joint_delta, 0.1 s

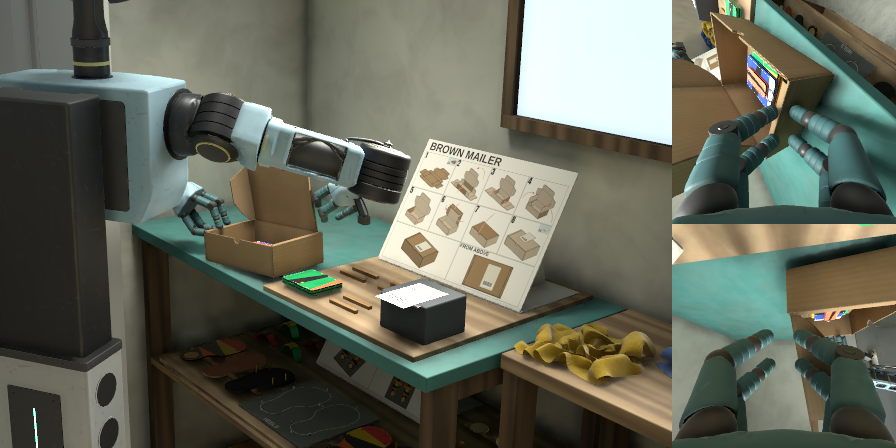R joints 46 68 -58 96 108 -41 -136, 557 -246 996, 47 61 -64, -80 60 0, 20, tips 19 -18 131, 19 18 131, -19 20 131, -19 -18 131. L joints 53 20 -58 49 110 -67 -86, 573 38 918, -1 -82 -57, 0 57 -82, 10, tips 19 13 131, 19 -13 131, -19 -13 131, -19 13 131. Torso joints 772. Base. Camera -1336 -968 1561, 90 34 -28, 35 -94 2

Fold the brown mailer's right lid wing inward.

R505494494509481504523510t500495500i500507500m500511500r500494500 L497495496492493507492490t500499500i500528486m500500500r500500500 T499 B500500500
